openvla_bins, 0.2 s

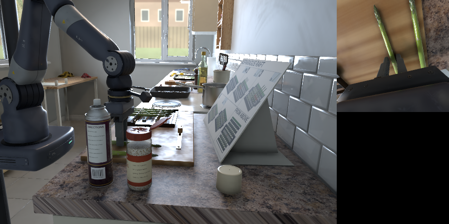R -137 83 738, -1 97 23, -15 23 -96, 22. Base. Camera 285, 1 -97 -23

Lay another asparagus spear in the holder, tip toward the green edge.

128 130 129 128 128 128 50 128 128 128
